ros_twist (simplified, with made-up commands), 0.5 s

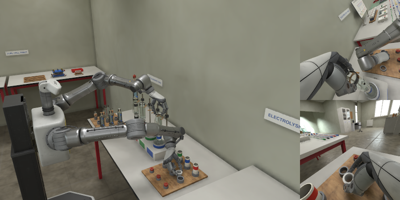R 672 -474 44, 23 -60 -77, -94 -35 0, 21, tips 14 23 134, 17 73 135, 7 47 76, -11 44 68. L 704 -189 311, -1 -1 -100, -72 70 0, 36, tips 14 -23 134, 26 -75 135, 7 -75 135, -11 -47 60. Base. Camera 13 -1412 924, 43 83 -35, 89 -46 -2

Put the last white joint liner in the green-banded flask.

right_twist: {linear: {x: 0.000, y: 0.000, z: 0.000}, angular: {x: 0.00, y: 0.00, z: 0.00}}
right_gripper: {position: 0.006}
right_thumb: {thumb_x: 0.000, thumb_y: 0.000, thumb_z: 0.000}
right_index: {index_x: 0.000, index_y: -0.002, index_z: 0.001}
right_middle: {middle_x: 0.000, middle_y: 0.000, middle_z: -0.010}
right_ring: {ring_x: 0.000, ring_y: 0.003, ring_z: -0.010}
left_twist: {linear: {x: -0.001, y: 0.000, z: -0.034}, angular: {x: 0.00, y: 0.00, z: 0.00}}
left_gripper: {position: 0.021}
left_thumb: {thumb_x: 0.000, thumb_y: -0.001, thumb_z: 0.000}
left_index: {index_x: 0.000, index_y: 0.000, index_z: 0.000}
left_middle: {middle_x: 0.000, middle_y: 0.000, middle_z: 0.000}
left_ring: {ring_x: 0.000, ring_y: 0.000, ring_z: 0.000}
cmd_vel: {linear: {x: 0.000, y: 0.000}, angular: {z: 0.000}}
